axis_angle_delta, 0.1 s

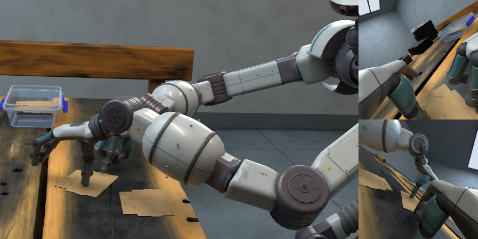R 878 4 795, 42 39 -82, 60 56 58, 0, tips 29 54 100, 26 59 153, 9 55 93. L 992 68 817, 23 -13 -97, -84 48 -26, 119, tips 22 9 152, 30 -130 154, 6 -130 154. Camera 1005 1366 1373, -22 -93 -30, -97 21 8

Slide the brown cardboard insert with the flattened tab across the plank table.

right position: 0.0 -0.2 1.3; rotation: 0.66 0.17 -0.73 0.3; thumb: 0.1 0.1 0.0; index: 0.0 0.1 0.0; middle: 0.0 0.0 0.0
left position: 0.1 0.0 -0.6; rotation: -0.49 -0.87 0.07 0.7; gripper: 11.7; thumb: 0.0 -0.3 0.1; index: 0.0 0.0 0.0; middle: 0.0 0.0 0.0
